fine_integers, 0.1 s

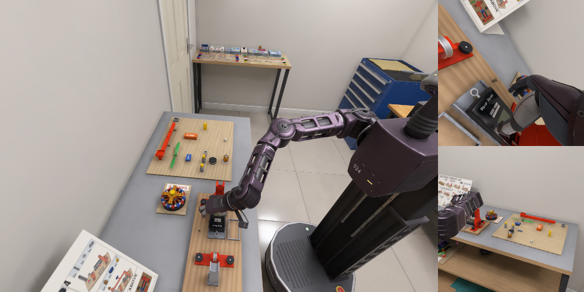R 640 -36 922, -4 -23 -97, 97 -23 1, 64, tips 12 1 105, 20 77 106, 5 77 106, -8 34 55, -18 33 50. Base. Camera 727 347 1614, -17 -73 -66, -98 19 4
63962,-3618,92220,23380,18433,-2627,6369,1237,101,10459,2030,7725,10552,514,7735,10552,-807,3355,5511,-1769,3251,4999,0,0,0

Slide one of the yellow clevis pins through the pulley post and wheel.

67277,-7419,94227,23097,19401,-2041,6390,1237,126,10462,2023,7768,10545,508,7784,10553,-811,3338,5515,-1741,3239,5003,-9,-2,3
